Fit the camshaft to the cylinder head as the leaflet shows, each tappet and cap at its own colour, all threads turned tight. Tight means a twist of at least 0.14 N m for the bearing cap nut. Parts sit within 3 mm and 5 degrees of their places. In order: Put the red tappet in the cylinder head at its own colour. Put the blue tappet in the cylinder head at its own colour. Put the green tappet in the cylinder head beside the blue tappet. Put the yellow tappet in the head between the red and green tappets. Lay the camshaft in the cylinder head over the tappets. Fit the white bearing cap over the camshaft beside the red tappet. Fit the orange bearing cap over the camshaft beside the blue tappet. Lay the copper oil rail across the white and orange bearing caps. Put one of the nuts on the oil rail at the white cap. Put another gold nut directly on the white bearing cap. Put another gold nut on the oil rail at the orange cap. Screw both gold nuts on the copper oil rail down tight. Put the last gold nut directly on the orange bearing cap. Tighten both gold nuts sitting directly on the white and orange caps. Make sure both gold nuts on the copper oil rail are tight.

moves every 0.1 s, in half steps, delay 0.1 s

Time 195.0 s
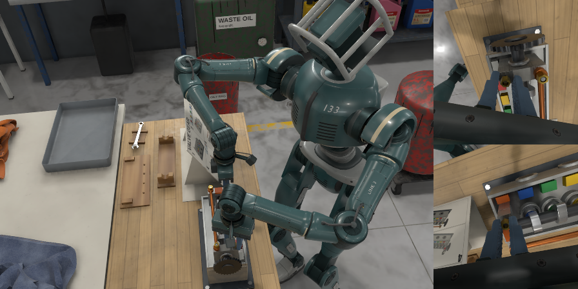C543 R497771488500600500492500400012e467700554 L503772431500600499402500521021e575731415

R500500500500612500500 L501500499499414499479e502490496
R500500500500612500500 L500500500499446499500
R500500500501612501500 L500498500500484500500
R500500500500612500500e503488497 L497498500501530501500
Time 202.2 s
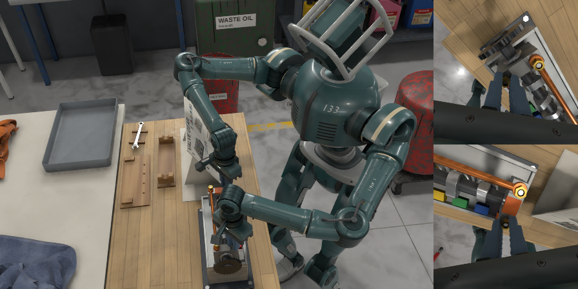C543 R497772488500600500446500584012e468697553 L503773431500600500435500576012e575726413

R501500501501614501500 L504498499500612503500
R501500501501612501500e503488497 L503498497500612503500
R500500500501610501500 L504498496499612501500
R500500500501600501500 L503498494499612501500
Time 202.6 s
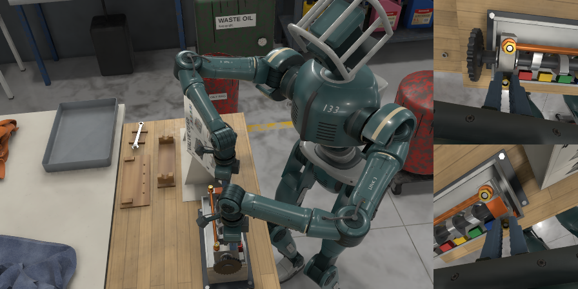C543 R497772488500600500527500596012e468694553 L503773432499600500514500599012e576724413

R500500500501588501500 L504498493499606501500
R500500500500552500500 L503498492499566501500
R500500500500518500500
hold
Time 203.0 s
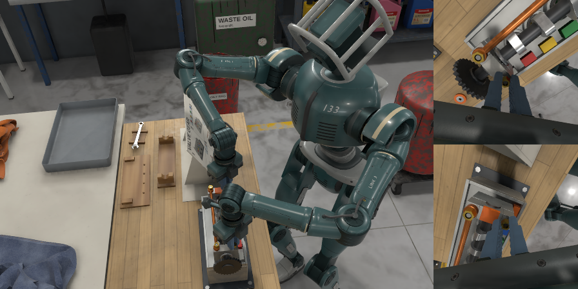C543 R497772488500600499578500563012e469694553 L503773432500600500575500566012e576723412

hold
R500500500501498501510 L502498490499544501500
R500500500501490501509 L502498490499592501500
R501500499500460500500 L502498490499610501500
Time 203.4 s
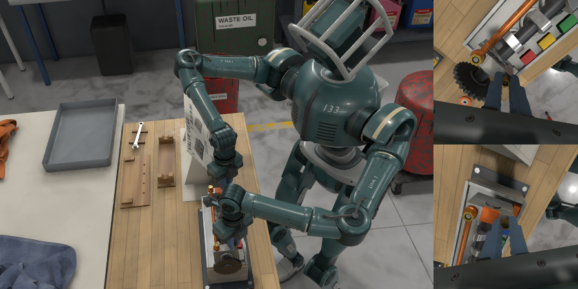C543 R497772488500600500578500563013e469694553 L503773432500600501583500556012e576722412

R501500499500430500500 L500498489497610503500
R500500500500408500500e500502500 L499498490497610503500
R500500497501394499500 L497498489498612504500
R500500497501390499500 L496498490497610506500
